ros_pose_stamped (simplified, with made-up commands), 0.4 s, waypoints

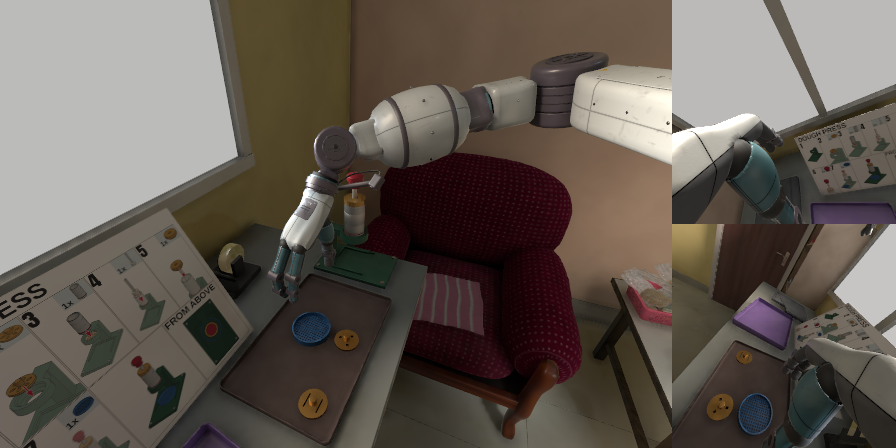R 598 -475 155, 0 0 -100, 49 87 0, 101, tips 21 -3 154, 34 118 155, 9 118 155. L 761 -54 505, 0 0 -100, -100 0 0, 119, tips 22 14 152, 30 -130 154, 6 -130 154. Camera 473 1 584, 12 -84 -53, -99 -14 -1
right_pose: {position: {x: 0.5983, y: -0.4747, z: 0.1555}, orientation: {x: -0.255, y: -0.967, z: -0.001, w: 0.001}}
right_gripper: {position: 0.1012}
right_thumb: {thumb_x: 0.0211, thumb_y: -0.0032, thumb_z: 0.1537}
right_index: {index_x: 0.0338, index_y: 0.1184, index_z: 0.1547}
right_middle: {middle_x: 0.0092, middle_y: 0.1185, middle_z: 0.1546}
left_pose: {position: {x: 0.7605, y: -0.0537, z: 0.5045}, orientation: {x: -0.707, y: 0.707, z: -0.001, w: 0.001}}
left_gripper: {position: 0.1190}
left_thumb: {thumb_x: 0.0215, thumb_y: 0.0135, thumb_z: 0.1519}
left_index: {index_x: 0.0299, index_y: -0.1297, index_z: 0.1536}
left_middle: {middle_x: 0.0058, middle_y: -0.1302, middle_z: 0.1545}

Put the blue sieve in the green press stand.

right_pose: {position: {x: 0.6031, y: -0.4606, z: 0.0445}, orientation: {x: -0.170, y: -0.985, z: -0.002, w: -0.002}}
right_gripper: {position: 0.1013}
right_thumb: {thumb_x: 0.0212, thumb_y: -0.0022, thumb_z: 0.1537}
right_index: {index_x: 0.0338, index_y: 0.1189, index_z: 0.1547}
right_middle: {middle_x: 0.0091, middle_y: 0.1181, middle_z: 0.1546}
left_pose: {position: {x: 0.7606, y: -0.0534, z: 0.5035}, orientation: {x: -0.707, y: 0.707, z: -0.001, w: 0.001}}
